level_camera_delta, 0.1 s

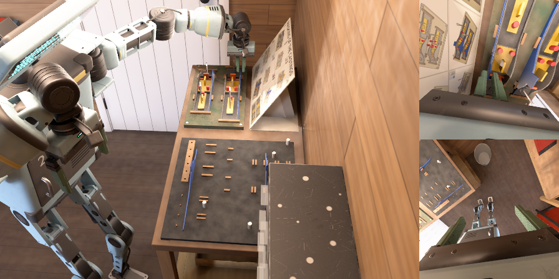R -290 634 571, 0 100 0, -47 0 -88, 110. L 86 1010 1443, 0 100 1, -100 0 10, 12. Base. Camera 1124, -3 70 71, 100 5 0

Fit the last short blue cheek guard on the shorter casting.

R500500500 L503479472500500500504 B500500500
